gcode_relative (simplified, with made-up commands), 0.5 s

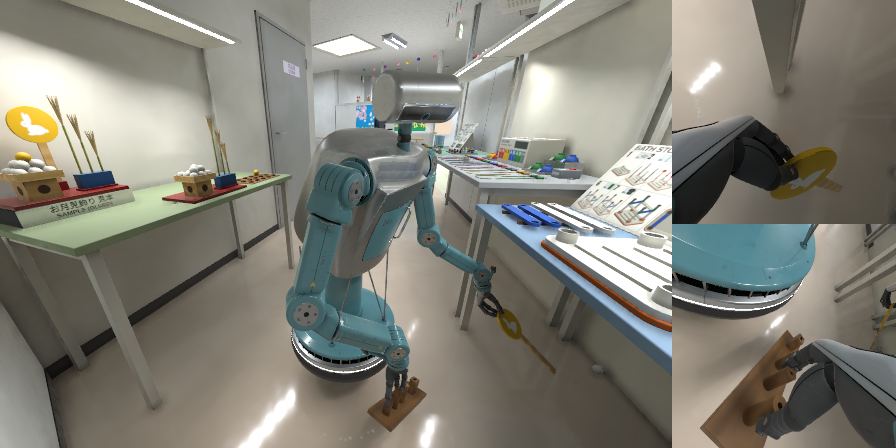R 342 -178 263, 14 -42 -90, -4 90 -43, 78, tips 15 4 125, 21 97 127, 5 96 126. L 528 451 262, 83 9 -55, 56 -11 82, 4, tips 16 -38 124, 22 -57 126, 4 -57 125. Base. Camera 545 -674 1036, -61 71 -37, 76 65 -1

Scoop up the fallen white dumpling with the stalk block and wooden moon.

T1 G91 G1 X0.0 Y0.0 Z0.0 A0.0 B0.0 C0.0 S63.1
T2 G91 G1 X-22.0 Y15.7 Z-15.9 A0.9 B-5.6 C11.1 S0.0
T2 M100 (index) -0.5 1.1 -1.0
